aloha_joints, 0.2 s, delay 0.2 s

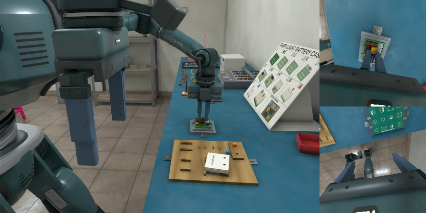R joints -19 130 28 129 122 -70 50, 331 -252 1045, 0 0 -100, 0 -100 0, 110. L joints 97 50 -120 90 -84 67 -54, 487 304 844, -3 0 -100, 100 -1 -3, 13. Torso joints 382. Base. Camera 432 -526 1172, -11 94 -33, 99 11 -2
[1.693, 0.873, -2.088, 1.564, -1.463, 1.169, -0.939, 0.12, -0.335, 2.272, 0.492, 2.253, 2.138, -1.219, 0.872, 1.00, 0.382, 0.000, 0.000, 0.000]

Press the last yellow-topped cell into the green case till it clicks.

[1.687, 0.871, -2.089, 1.563, -1.467, 1.162, -0.938, 0.07, -0.335, 2.272, 0.492, 2.253, 2.138, -1.219, 0.872, 1.00, 0.382, 0.000, 0.000, -0.001]
